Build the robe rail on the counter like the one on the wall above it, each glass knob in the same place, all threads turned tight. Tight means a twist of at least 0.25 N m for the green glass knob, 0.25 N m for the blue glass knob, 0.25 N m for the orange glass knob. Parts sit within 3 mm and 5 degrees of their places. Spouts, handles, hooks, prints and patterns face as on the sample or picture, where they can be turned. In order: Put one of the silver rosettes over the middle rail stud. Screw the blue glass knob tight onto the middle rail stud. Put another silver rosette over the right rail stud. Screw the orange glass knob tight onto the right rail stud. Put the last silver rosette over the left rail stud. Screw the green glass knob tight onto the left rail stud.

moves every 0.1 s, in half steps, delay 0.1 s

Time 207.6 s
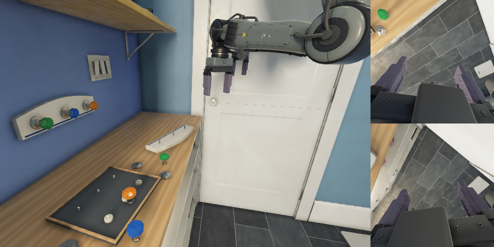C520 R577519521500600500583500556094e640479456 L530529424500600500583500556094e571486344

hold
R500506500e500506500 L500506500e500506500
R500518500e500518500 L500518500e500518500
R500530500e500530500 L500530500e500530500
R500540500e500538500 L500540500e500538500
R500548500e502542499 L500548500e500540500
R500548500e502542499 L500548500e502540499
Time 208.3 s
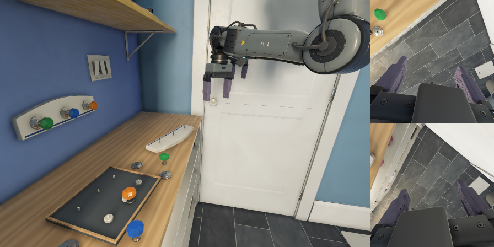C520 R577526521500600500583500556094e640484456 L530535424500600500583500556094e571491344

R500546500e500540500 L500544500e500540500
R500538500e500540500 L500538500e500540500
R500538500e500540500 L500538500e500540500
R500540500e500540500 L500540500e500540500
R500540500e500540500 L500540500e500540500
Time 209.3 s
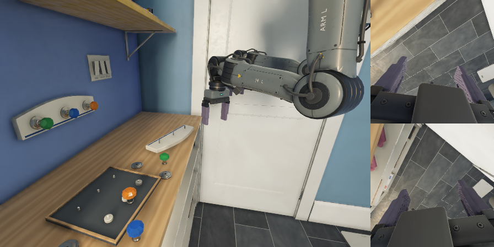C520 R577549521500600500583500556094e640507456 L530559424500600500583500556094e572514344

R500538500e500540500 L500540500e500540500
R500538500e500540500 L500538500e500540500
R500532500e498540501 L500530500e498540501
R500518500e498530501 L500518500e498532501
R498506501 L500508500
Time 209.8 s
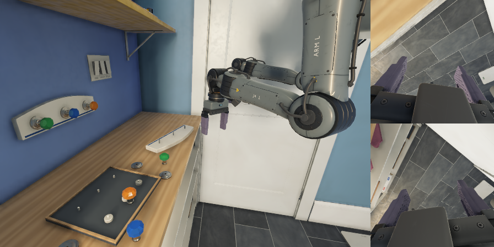C520 R577560520500600500583500556094e640518456 L530569424500600500583500556094e572525344

hold
hold
hold
hold
L481502479500502500465
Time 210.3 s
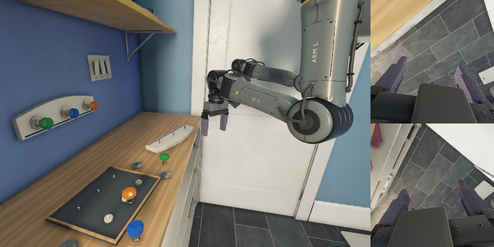C520 R577560521500600500583500556094e639519456 L530570424500600500583500556094e571527344

L459506456500504500500
L445508439500508500500
L435510429500508500500
L430510425500508500500
L428510421498510501500
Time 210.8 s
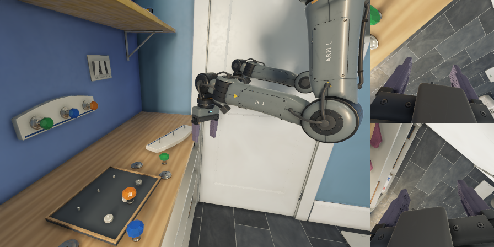C520 R577560521500600500583500556094e639520456 L518572411501600500586499552075e579526344

L428508421499510503500
L426508422499508503500
L427510424498508501500
R500500500 L427510424498510501500
L426508422498510501500
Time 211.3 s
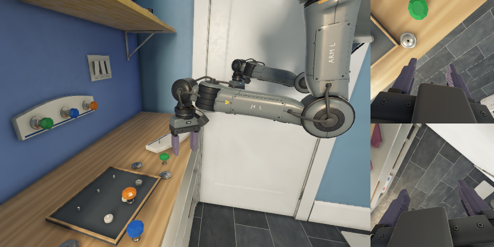C520 R577560521500600500583500556094e639520456 L497575388501600500590499543059e581526353

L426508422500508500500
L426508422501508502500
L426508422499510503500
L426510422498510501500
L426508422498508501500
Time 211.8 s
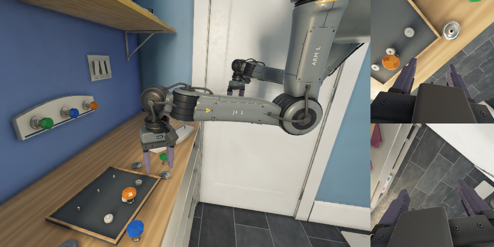C520 R577560521500600500583500556094e640520456 L477577366500600500594499535059e569528362

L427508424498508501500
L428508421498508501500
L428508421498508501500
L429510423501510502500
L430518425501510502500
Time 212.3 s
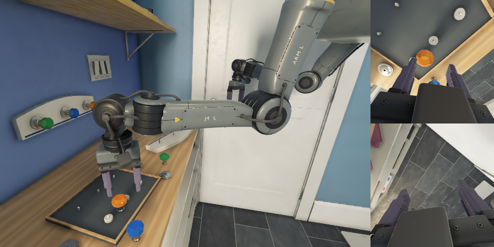C520 R577560521500600500583500556094e640520456 L457580345500600500596500527059e548527359

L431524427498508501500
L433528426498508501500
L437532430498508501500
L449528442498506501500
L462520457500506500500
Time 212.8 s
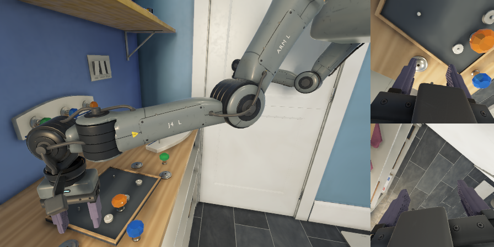C520 R577560520500600500583500556094e639520456 L438587325501600500598499519059e526519348

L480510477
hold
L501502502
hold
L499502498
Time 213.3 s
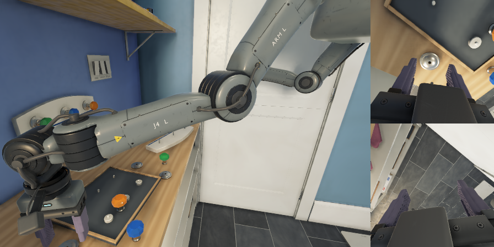C520 R577560521500600500583500556094e639520456 L435589321501600500599499517059e519514344

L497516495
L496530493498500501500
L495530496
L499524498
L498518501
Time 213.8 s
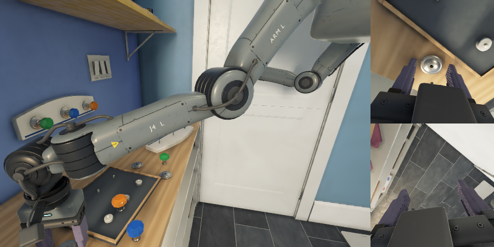C520 R577560521500600500583500556094e639520456 L434595320500600500599500517059e517512342

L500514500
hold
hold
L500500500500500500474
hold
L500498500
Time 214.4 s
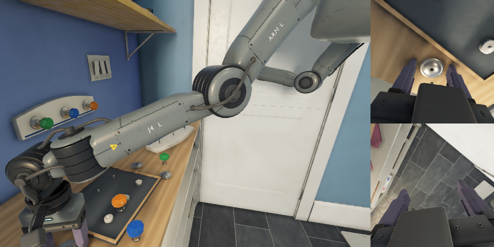C520 R577560521500600500583500556094e639520456 L434597320500600500599500517059e516511342

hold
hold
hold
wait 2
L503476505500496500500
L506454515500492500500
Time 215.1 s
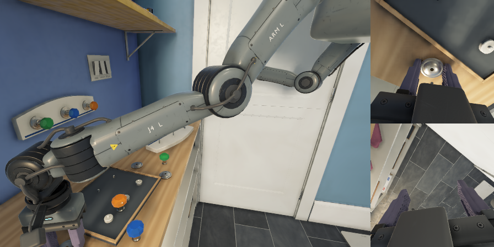C520 R577560521500600500583500556094e639520456 L434596320500600500599500517043e516511342

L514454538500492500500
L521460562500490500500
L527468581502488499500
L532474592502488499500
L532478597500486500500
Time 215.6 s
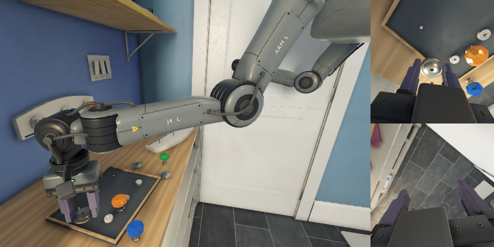C520 R577560521500600500583500556094e640520456 L439585335500600500596500527043e526519350

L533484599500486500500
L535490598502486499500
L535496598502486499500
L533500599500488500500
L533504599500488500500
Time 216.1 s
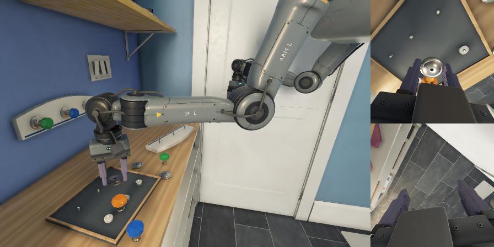C520 R577560521500600500583500556094e639520456 L449581362500600500592501539043e538525360

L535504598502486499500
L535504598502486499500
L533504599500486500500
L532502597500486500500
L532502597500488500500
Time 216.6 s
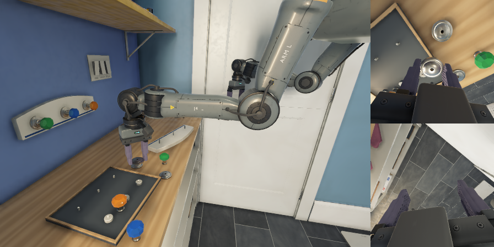C520 R577560521500600500583500556094e639520456 L458582389500600499586501551043e545526364

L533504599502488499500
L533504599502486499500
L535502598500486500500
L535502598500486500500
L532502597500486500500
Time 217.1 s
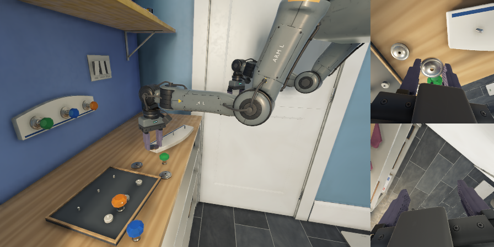C520 R577560521500600500583500556094e640520456 L468583416500600499578501562043e546526370

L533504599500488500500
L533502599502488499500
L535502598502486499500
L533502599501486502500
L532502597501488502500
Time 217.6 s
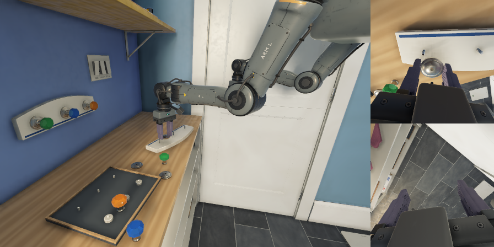C520 R577560521500600500583500556094e640520456 L477584444500600499570500572043e542523381

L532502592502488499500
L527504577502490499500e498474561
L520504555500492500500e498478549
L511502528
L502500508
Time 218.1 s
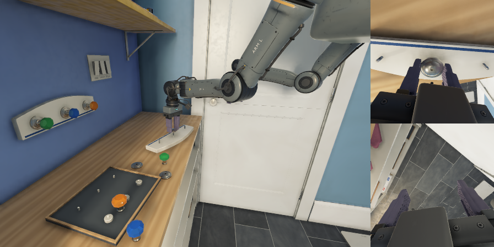C520 R577560521500600500583500556094e640520456 L484585464500600500562500578043e541517397

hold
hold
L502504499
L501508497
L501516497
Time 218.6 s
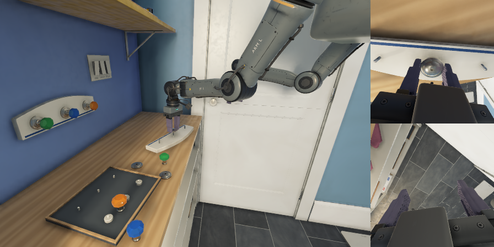C520 R577560521500600500583500556094e639520456 L484586464500600500562500578043e541517397

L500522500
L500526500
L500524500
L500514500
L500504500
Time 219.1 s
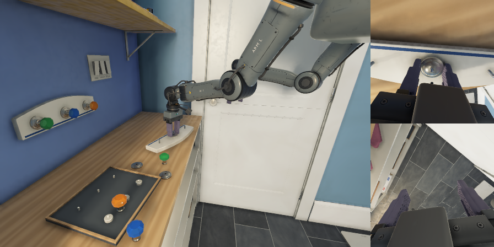C520 R577560521500600500583500556094e639520456 L484592464500600500562500578043e541516399

hold
hold
L500500500500500500515
hold
hold
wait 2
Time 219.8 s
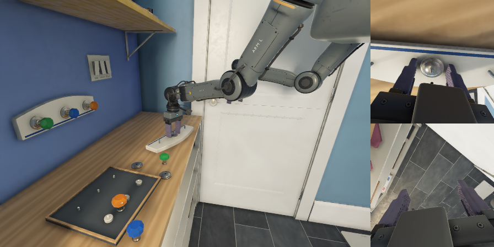C520 R577560521500600500583500556094e639520456 L484592464500600500563500578058e541516399

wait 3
L498478492500498500494
L497458479500496500500
L495464450500494500500
L493480423500492500500
L492490401500490500500
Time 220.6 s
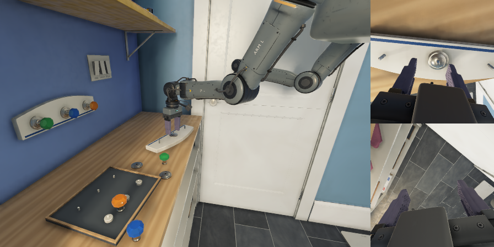C520 R577560521500600500583500556094e639520456 L484586459500600500560500580053e542519393

L490496393499490498500
L489498391499492498500
L488498394500492500500
L490498393498490501500
L490498393498490501500
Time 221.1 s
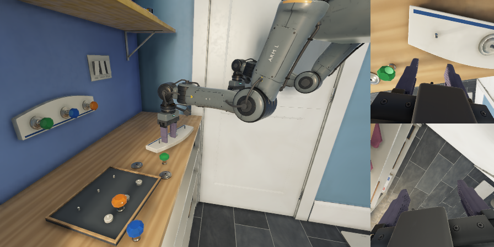C520 R577560521500600500583500556094e639520456 L481584433500600500554500584052e548526373

L487498392500490500500
L490498393499492498500
L490498393499492498500
L488498394500490500500
L488498394498490501500
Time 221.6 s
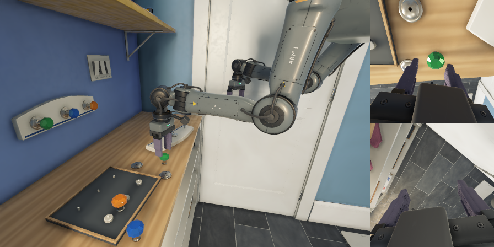C520 R577560521500600500583500556094e639520456 L478583403500600500546500589052e557528360

L490498393498492501500
L490498393500492500500
L490498393500490500500
L488498394498490501500
L488498394498490501500
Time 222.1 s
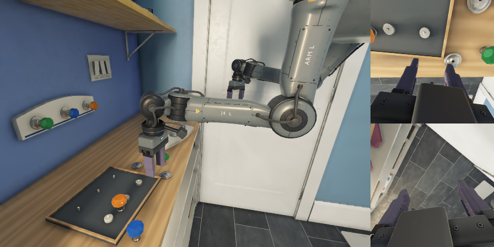C520 R577560521500600500583500556094e639520456 L475582371500600501537500593052e563529357

L488498394500492500500
L488498394499492498500
L488504394497490499500
L488508398498490501500
L491510415500492500500
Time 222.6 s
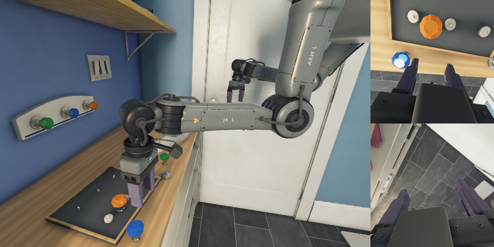C520 R577560521500600500583500556094e639520456 L471582341500600500529500596052e559528357

L493508439
L497506467498498501500
hold
hold
hold
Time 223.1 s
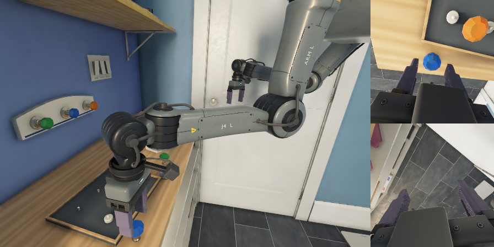C520 R577560521500600500583500556094e639520456 L470584327500600500525500597052e555528356

L498522501500502500500
L497546499500504500500
L500548500
L500536500
L500520500
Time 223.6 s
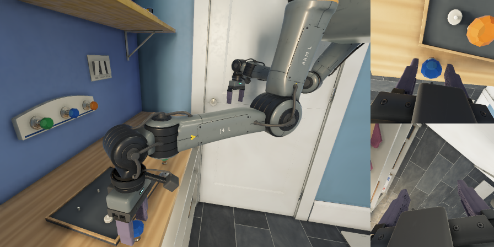C520 R577560521500600500583500556094e639520456 L470592327500600500527500596052e554528358

hold
hold
L500498500500500500475
hold
L500500500
hold
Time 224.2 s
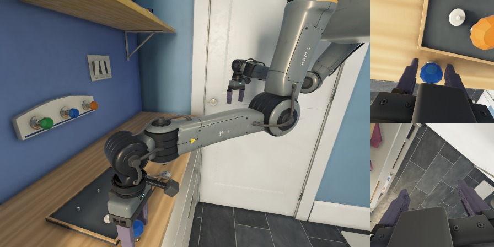C520 R577560521500600500583500556094e639520456 L470594327500600500527500596050e553528359

hold
hold
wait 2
L501478506
L503456517500498500500
L504448539
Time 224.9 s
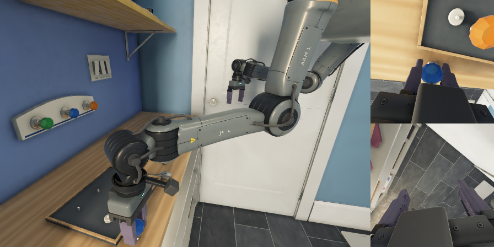C520 R577560521500600500583500556094e639520456 L470592328500600500527500596036e554528358

L506450563500496500500
L508456583
L510466591502496499500
L510480595502494499500
L508494599502494499500e504500491
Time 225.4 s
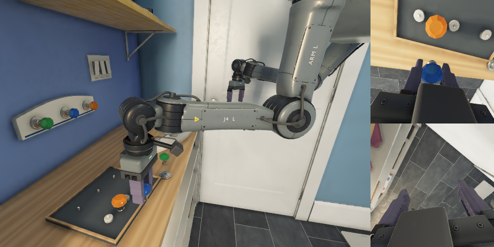C520 R577560521500600500583500556094e639520456 L472580343499600499524501597036e561528355

L509500601500496500500
L509502601500496500500
L511504600502496499500
L511502600502496499500
L509502601500496500500
